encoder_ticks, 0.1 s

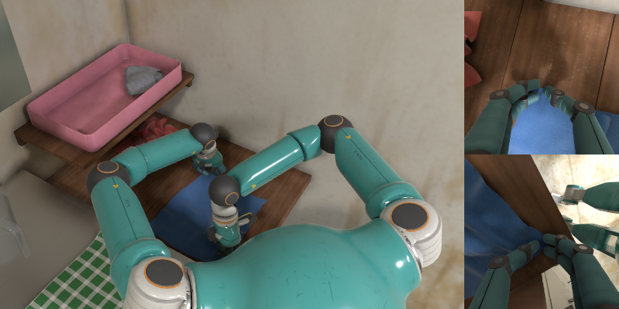R joints 102 27 -85 111 -90 77 91, 296 50 839, -14 0 -99, -96 -23 14, 5, tips 0 -12 146, 12 10 146, -12 10 147. L joints 97 35 -81 77 -108 61 -60, 621 10 841, 34 -17 -92, -59 -80 -7, 5, tips 0 11 146, 12 -11 146, -12 -10 146. Torso joints 443. Base. Camera -356 243 1848, 70 -22 -68, -28 -96 2
3209,2354,1079,3312,1027,2927,3088,5,0,-12,146,12,10,146,-12,10,147,3148,2451,1130,2921,821,2743,1365,5,0,11,146,12,-11,146,-12,-10,146,443,0,0,2048

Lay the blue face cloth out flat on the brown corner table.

3208,2354,1078,3314,1026,2928,3090,8,0,-15,147,12,11,147,-12,10,147,3148,2450,1131,2911,825,2741,1356,5,0,12,146,12,-11,147,-12,-10,147,443,0,0,2048
